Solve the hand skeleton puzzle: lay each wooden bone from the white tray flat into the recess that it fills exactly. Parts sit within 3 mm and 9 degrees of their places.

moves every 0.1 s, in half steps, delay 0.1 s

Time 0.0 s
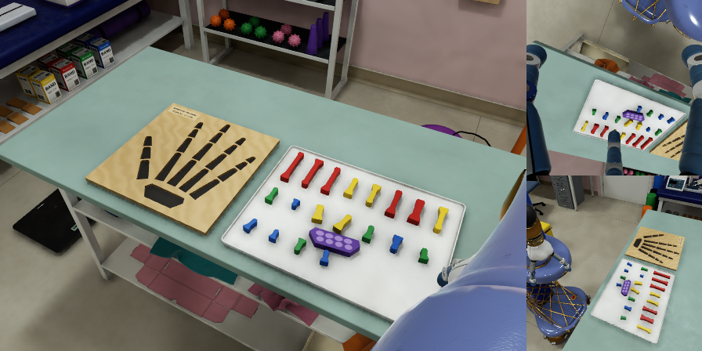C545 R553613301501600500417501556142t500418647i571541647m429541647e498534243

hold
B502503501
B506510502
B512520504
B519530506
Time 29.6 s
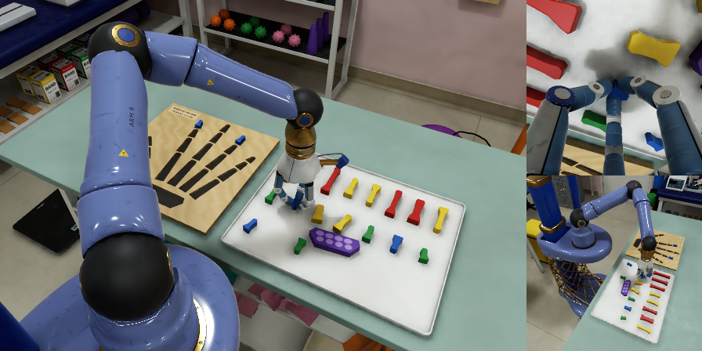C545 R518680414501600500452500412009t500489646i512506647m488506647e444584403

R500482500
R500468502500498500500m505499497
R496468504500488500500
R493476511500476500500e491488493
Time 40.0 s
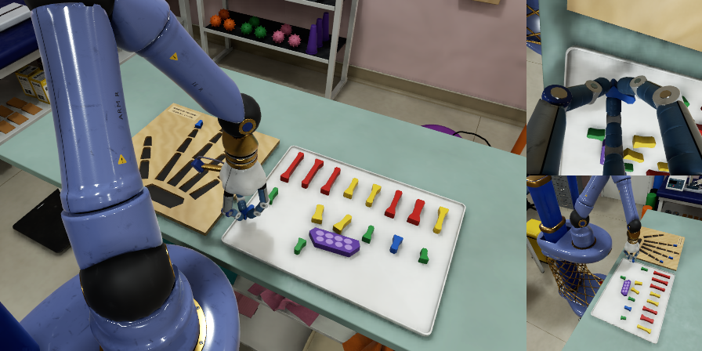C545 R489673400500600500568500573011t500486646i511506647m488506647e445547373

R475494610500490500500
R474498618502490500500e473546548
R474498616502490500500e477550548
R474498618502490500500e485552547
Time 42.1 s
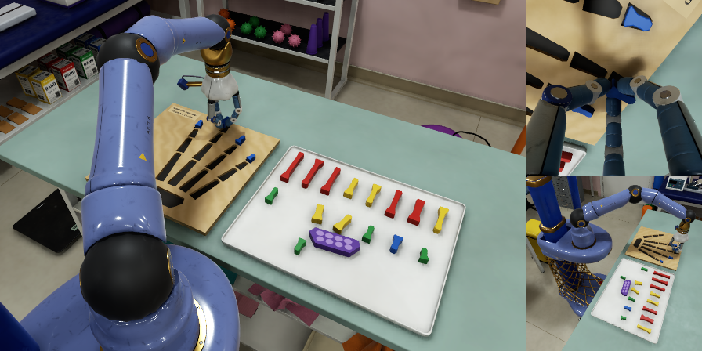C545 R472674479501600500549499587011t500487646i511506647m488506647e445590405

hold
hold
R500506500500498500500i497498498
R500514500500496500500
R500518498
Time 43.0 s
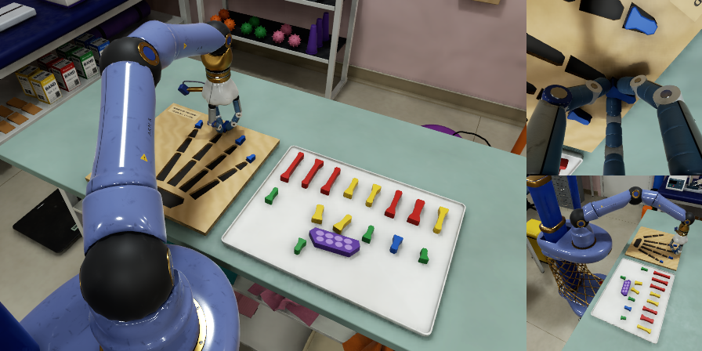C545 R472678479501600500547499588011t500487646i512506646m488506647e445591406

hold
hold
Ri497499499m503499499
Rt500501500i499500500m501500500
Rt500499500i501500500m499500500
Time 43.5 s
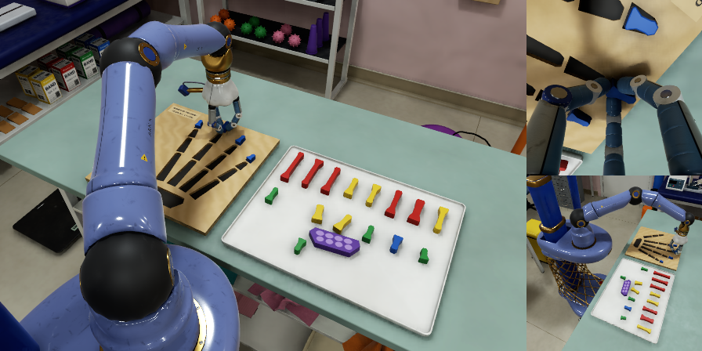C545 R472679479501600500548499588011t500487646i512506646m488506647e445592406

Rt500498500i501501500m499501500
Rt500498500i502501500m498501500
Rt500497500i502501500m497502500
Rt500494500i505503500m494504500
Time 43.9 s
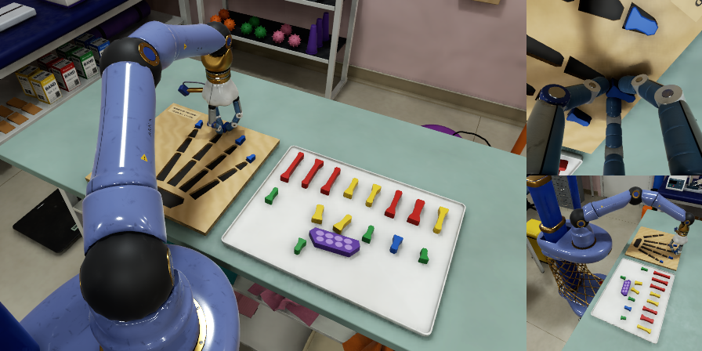C545 R472679479501600500548499588014t500485646i513506647m487507647e445592406

Rt500492500i507505500m493505500
Rm494504500
hold
hold
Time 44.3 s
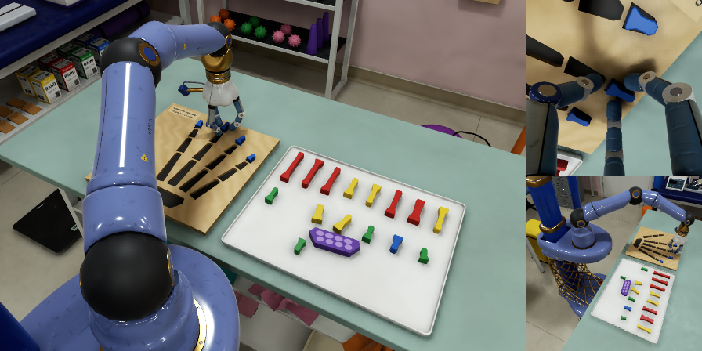C545 R472679479501600500548499588030t500477646i520511647m480511647e445592406

hold
R500498500
R500484500
R502468498500502500500
R511460489500510500500
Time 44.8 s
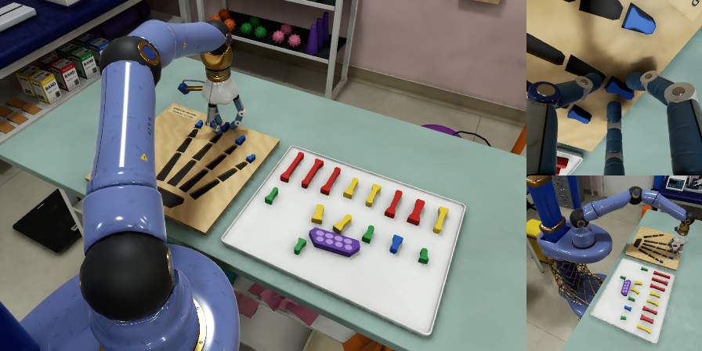C545 R472678479501600500548499588032t500476646i521511647m479512647e445591406

R523464478498520500500e493474488
R541472461498538500500
R558480446500554500500
R577488429500570500500
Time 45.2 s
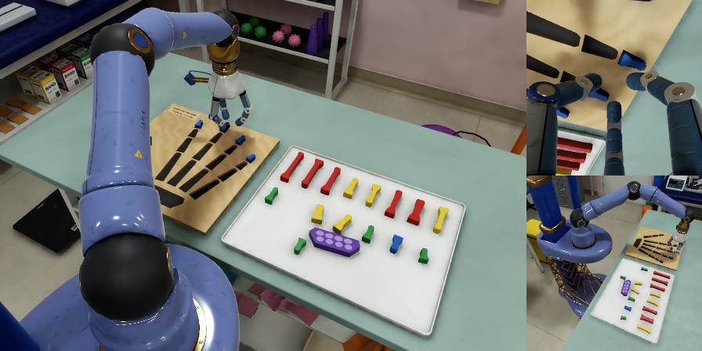C545 R478670473501600500565499576032t500476646i521512647m479512647e444585403

R589494418498582500500
R596498411498588500500e507474487
R594500413498586498500e510484493
R596500411498588498500e518488495
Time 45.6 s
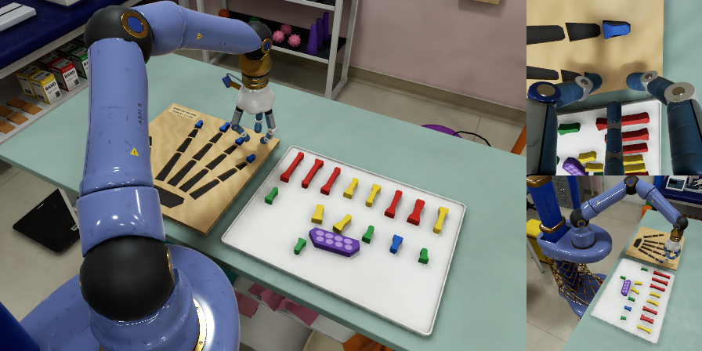C545 R497669456500600501597500526032t500476646i521512647m479512647e446576399

R596500413498586500500e526492498
R596500411500588500500e532498502
R594500413498586498500e536502504
R594500413498586498500e542508505
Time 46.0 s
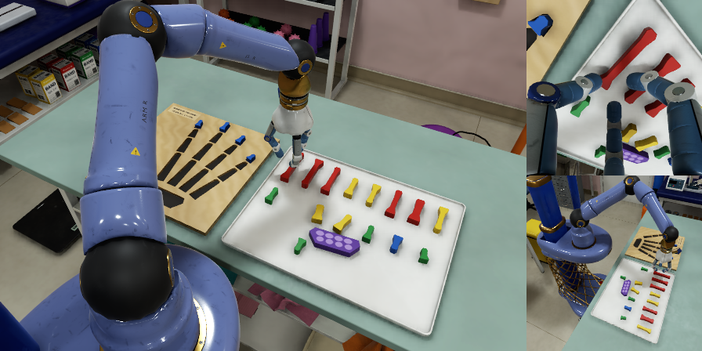C545 R517669437500600501593500462032t500476646i521512647m479512647e451574399

R596500411498588500500e549512507
R596500413500588500500e555516508
R596500413500588500500e561518506
R596502411500586500500e566522503
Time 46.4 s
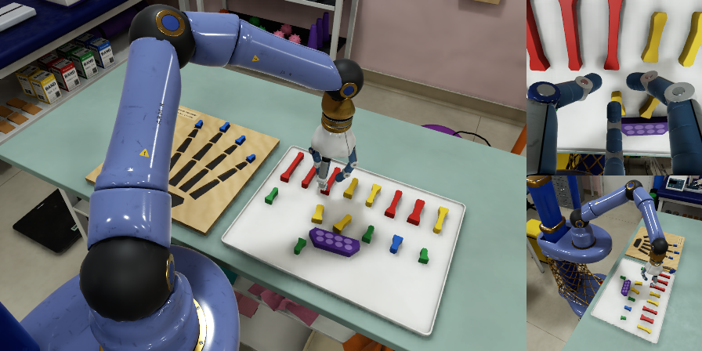C545 R535669421500600500558500418032t500476646i521512647m479512647e462576400

R594500413498584498500
R592500414498586498500
R591502418500582500500
R577508429500570500500
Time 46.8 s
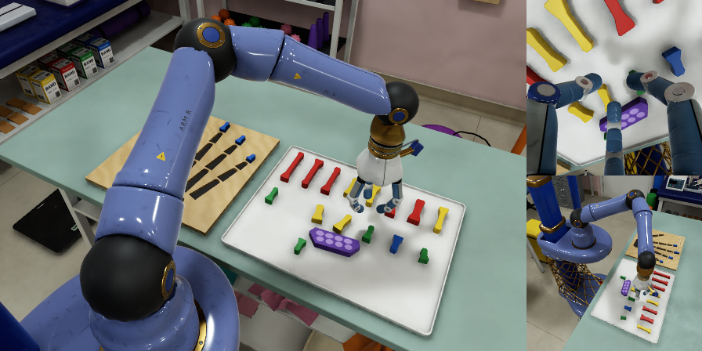C545 R557669400500600500489500401032t500476646i521512647m479512647e477581400

R558516446500554498500e554532494
R540526463500538498500
R524530476500522498500
R511520489500510498500
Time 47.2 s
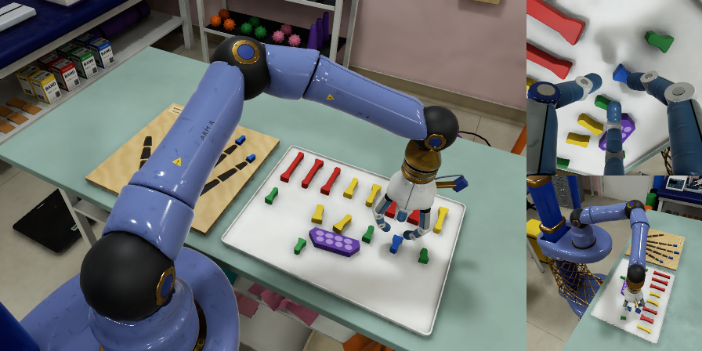C545 R569673389500600500455500411032t500476646i521512647m479512647e490587398

hold
hold
R500500500
R500502500
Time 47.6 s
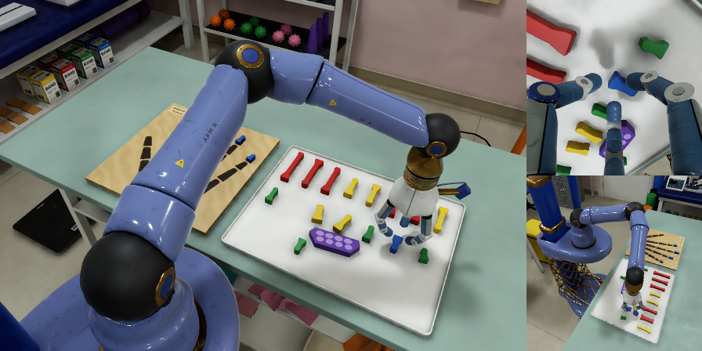C545 R570675388501600500452500412032t500476646i521512647m479512647e492589398

R498510500
R498518500
R498520500
R500518500
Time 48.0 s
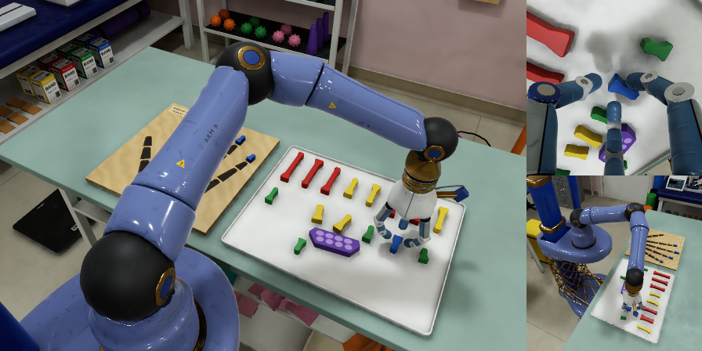C545 R569677388501600500453500412032t500476646i521512647m479512647e492590398

R500512500
R500508500
hold
hold
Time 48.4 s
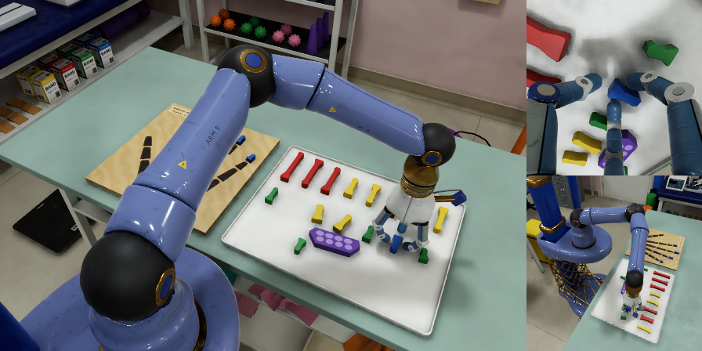C545 R569680388501600500453500412032t500476646i521512647m479512647e493591398

hold
Rt500505500i495498500m505497500
hold
Ri495497500
Rt500505500i495497500m505497500
Ri495497500m505497500
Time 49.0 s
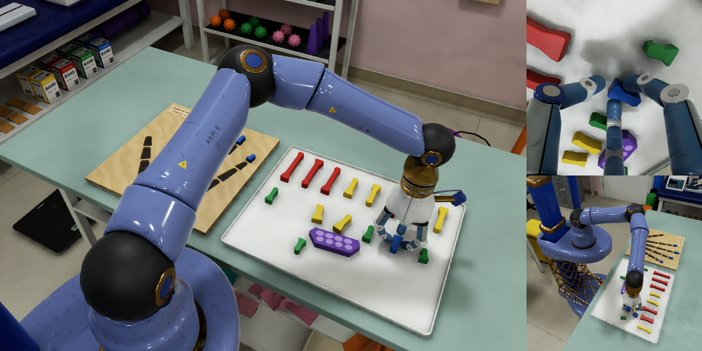C545 R569680388501600500453500412023t500481646i517510647m483510647e493591398

Rt500504500i495497500m505497500
Rt500505500i495497499m505497499
Ri499500499m501500499
Rt500501500i497499499m503499499
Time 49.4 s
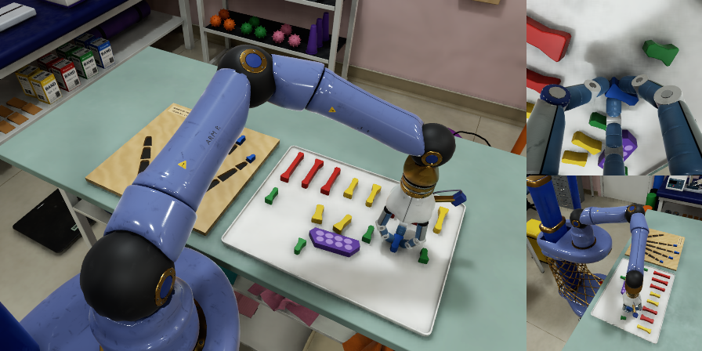C545 R569680388501600500453500412014t500485647i513507648m487507647e493591398

Rt500502498i494497497m506497497
hold
hold
Rm505498498
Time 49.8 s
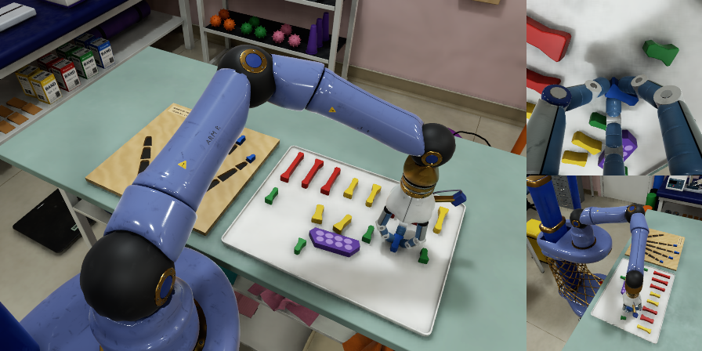C545 R569680388501600500453500412013t500486646i513507647m487506647e493591398

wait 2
R500482500
R498464500500498500500
R486458507500490500500
R473460516500480500500e468476504
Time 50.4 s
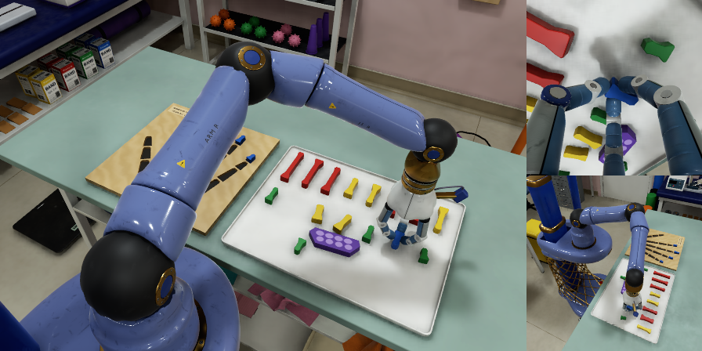C545 R569677388501600500453500412013t500486646i513507647m487507647e492589398

R450466527498464500500e449472510
R426474539498446502500e430464509
R403484549500430502500e414458506
R390492558500420500500e402456501
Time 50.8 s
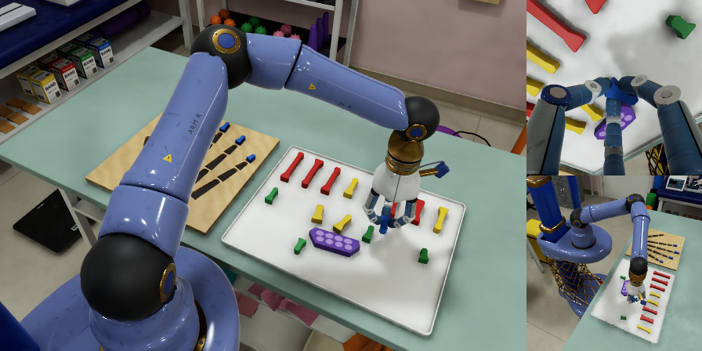C545 R559669394501600500477500403013t500486646i513507647m487507647e481582399

R384496560498416500500e401458495
R380498562498412502500e405458486
R380498562498412502500e410462480
R382498560500416502500e418466476
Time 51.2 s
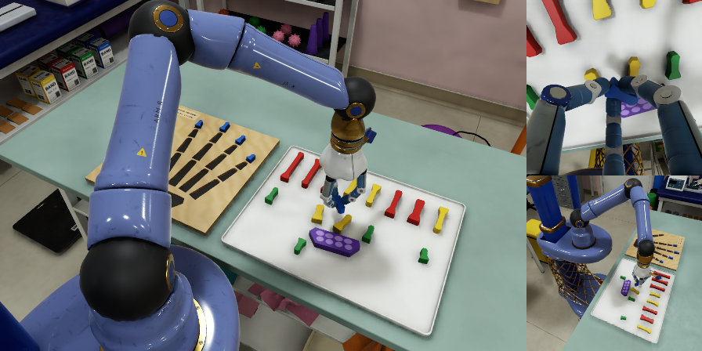C545 R538668405501600500530499405013t500486646i513507647m487507647e460573398

R380498562500414502500e424470473
R382498560500414502500e432474471
R384498562500414502500
R382498560498414500500
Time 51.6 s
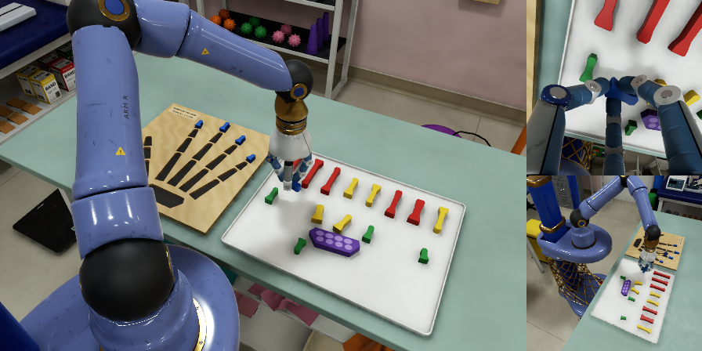C545 R513668418501600500581499441013t500486646i513507647m487507647e443566392

R382498560500414500500
R382498562500414502500e458492477
R382500562500414502500e461498483
R382500562500416502500e467502486
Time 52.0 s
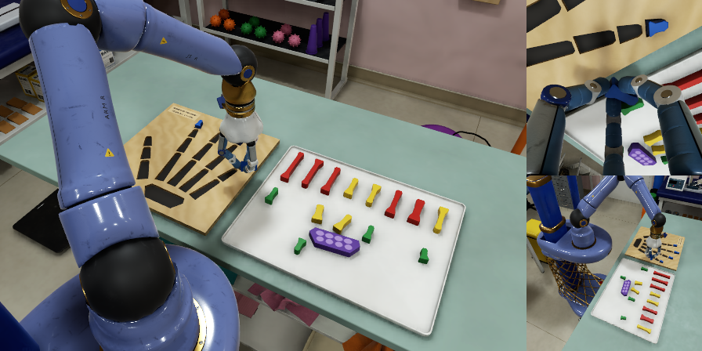C545 R485668433501600500600499509013t500486646i513507647m487507647e432563386

R382498562500414502500e471504490
R384498560500416502500e476510496
R384498560500416502500e478514502
R384500560500416502500e480520507
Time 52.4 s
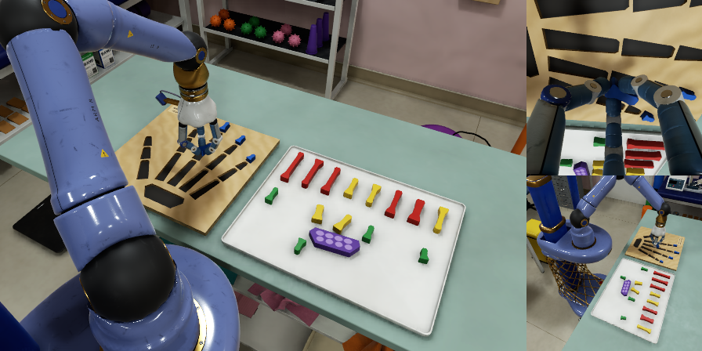C545 R463667445501600500579499561013t500486646i513507647m487507647e425564384

R386500560502416502500e481526511
R390502558502418502500
R407508548500432502500
R428518539500446502500
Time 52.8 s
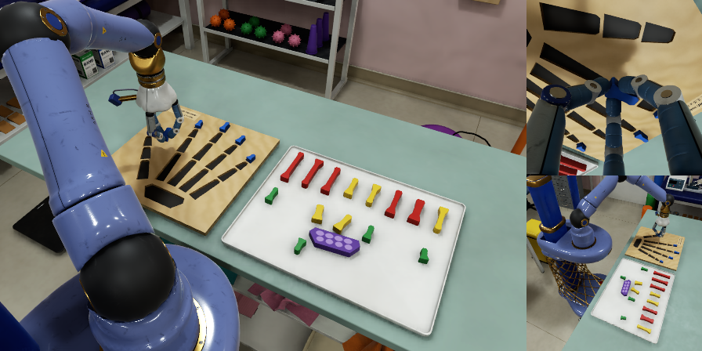C545 R438667458501600500528500596013t500486646i513507647m487507647e421570387

R452530527502464502500
R471534516502478502500
R488524507i494499498m506499498
R498508502
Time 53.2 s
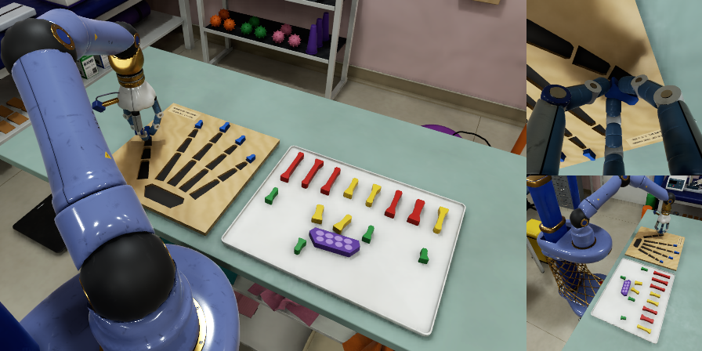C545 R423673465501600500492500600013t500486646i513507647m487507647e420578391

hold
hold
R502508500
R502516500
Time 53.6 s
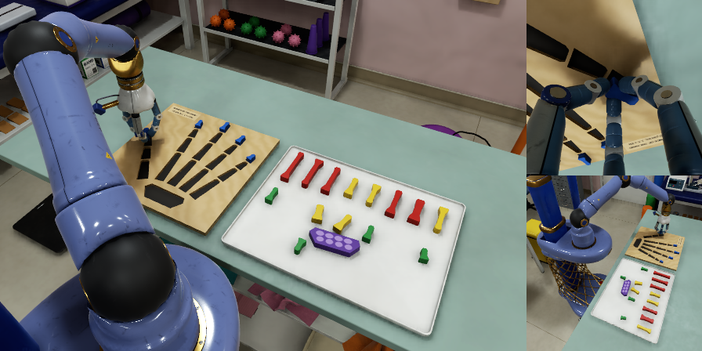C545 R423674466500600500491500600013t500486646i513507647m487507647e420578391

R502518500
R500516500
R500512498
R500508500
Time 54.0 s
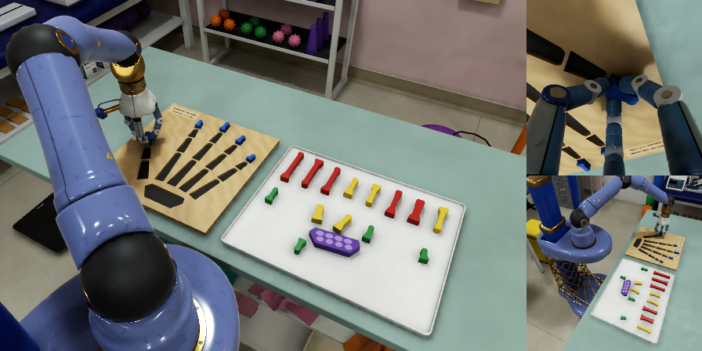C545 R423677466500600500491500600013t500486646i513507647m487507647e420580392

hold
hold
hold
Rt500501500i497499499m503499499
Rt500501500i499500500m501500500
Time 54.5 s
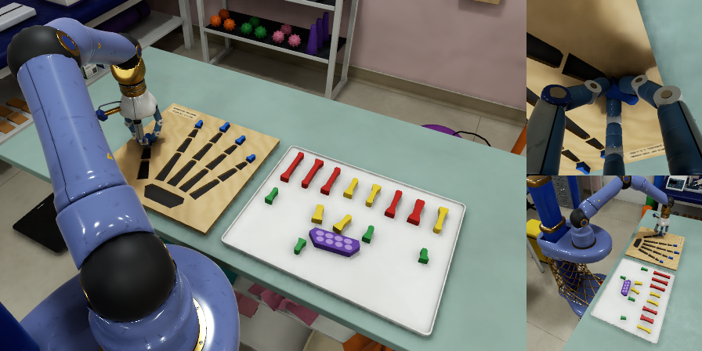C545 R423679466500600500491500600013t500486646i513507647m487507647e420580392

Rt500499500i501501500m499501500
Rt500498500i502501500m498501500
Rt500497500i502501500m498501500
Rt500497500i503502500m497502500
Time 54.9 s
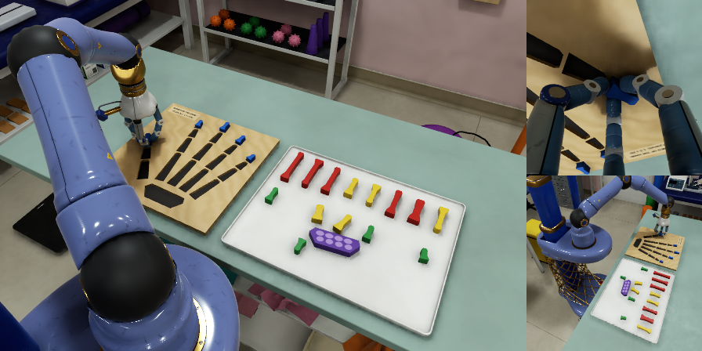C545 R423679466500600500491500600015t500485646i514507647m486507647e420580392

Rt500491500i509506499m491506499
Rt500486500i515509499m485509499
Rt500482500i516510499m484510499
Rt500482500i515509500m485509500
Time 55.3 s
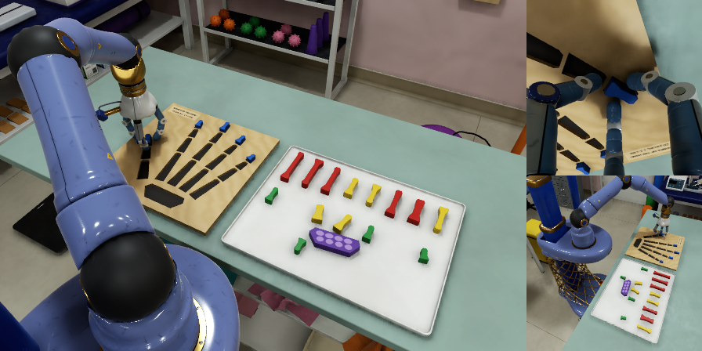C545 R423679466500600500491500600038t500473646i524514646m476513646e420580392

Rt500484500i513508500m487508500
Rt500490500
Ri505503500m495503500
Rt500499500i502501500
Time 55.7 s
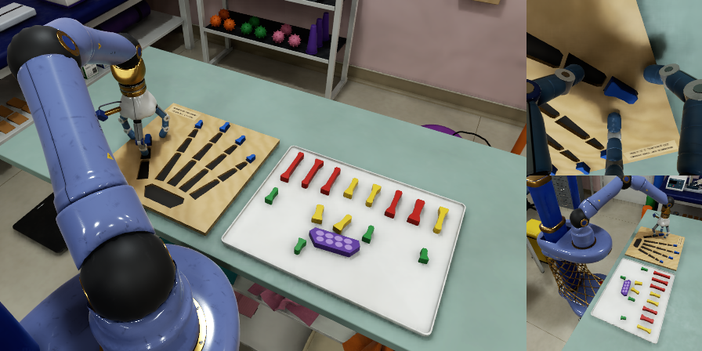C545 R423679466500600500491500600072t500455646i538522646m462522646e420580392

R500492498
R500476498
R508464495
R519460489
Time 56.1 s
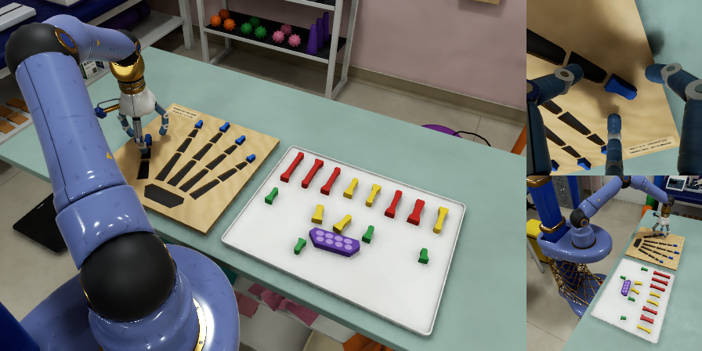C545 R423677466500600500491500600074t500455646i539523646m461523646e420579392

R536466475500504500500e505464480
R557476460500508500500
R581484446500510498500
R598490435498510498500
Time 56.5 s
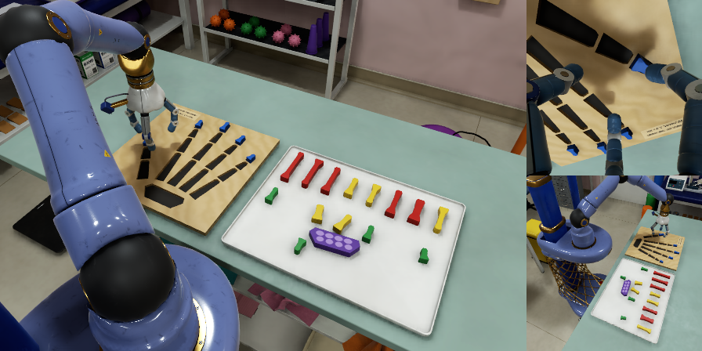C545 R432669459500600501495499600074t500455646i539523646m461523646e422571388

R607496427498512500500e536450475
R611498424498512500500e539456477
R611500426498512498500e541462481
R611500426498514498500e545466485
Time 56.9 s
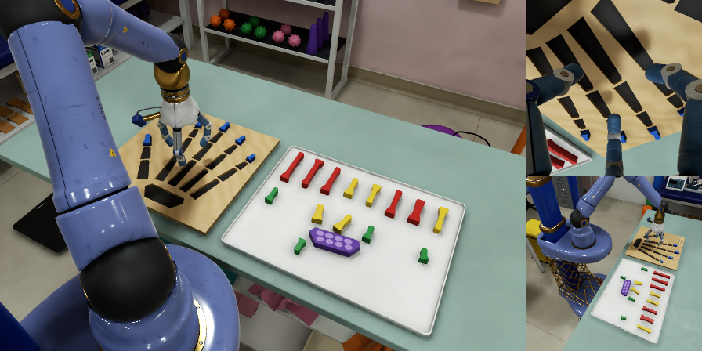C545 R452669446500600501502499600074t500455646i539523646m461523646e429560382

R611500424498514498500e549470487
R609500426498512500500e551474488
R609500428498512500500e554480492
R611500426500512498500e556482494
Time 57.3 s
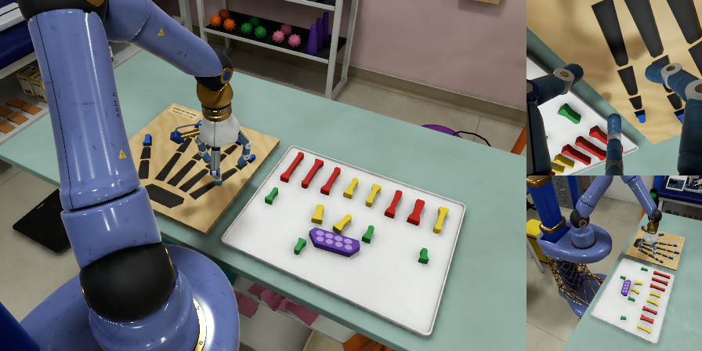C545 R475669430500600501511499599074t500455646i539523646m461523646e440553379

R613500424500512498500e556486494
R611500426498514498500
R609500428498514500500
R609500426498512500500
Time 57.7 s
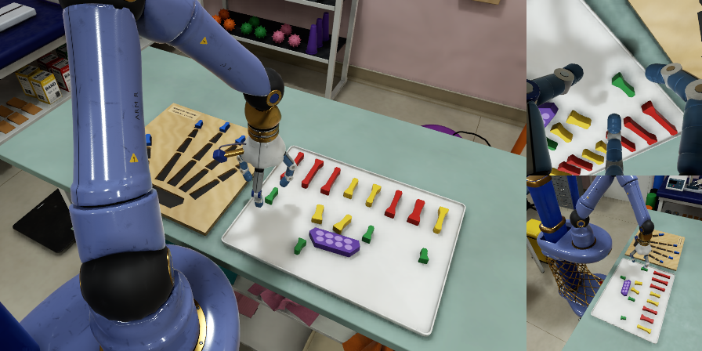C545 R499669414500600501521499598074t500455646i539523646m461523646e453550377

R609502426500512498500
R607502429500512498500e562508504
R598506435498512498500
R581512446498510498500
